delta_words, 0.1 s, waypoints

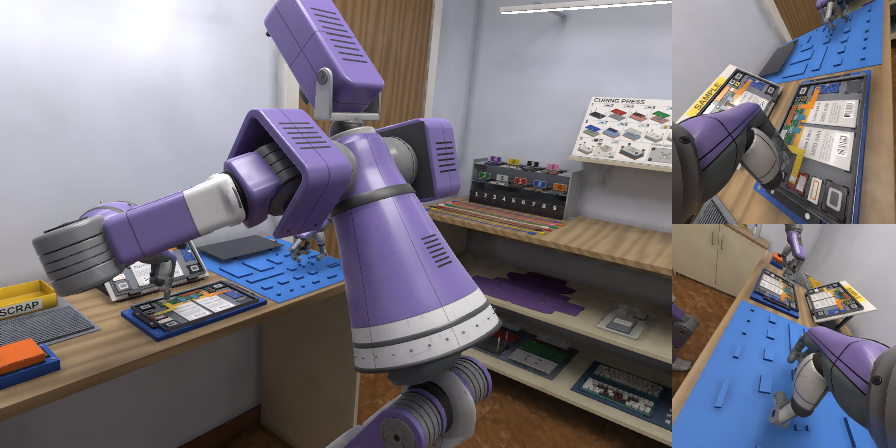R -56 482 1374, 2 100 -9, -87 -3 -50, 32, tips 15 14 108, 16 79 109, 6 43 74, -10 40 66. L -362 461 1041, 0 100 0, 5 0 -100, 0, tips 21 -44 80, 17 -48 125, 7 -43 74, -10 -40 66. Base. Camera 1316, 1 25 97, 100 -5 0

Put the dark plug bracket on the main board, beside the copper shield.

R right 50 away 50 tipaway 1 ccw 12 tipright 1 open 1t500500501i500500500m500500500r500500500 L left 1 near 1t501499501i500499500m500500500r500499500 B500500500
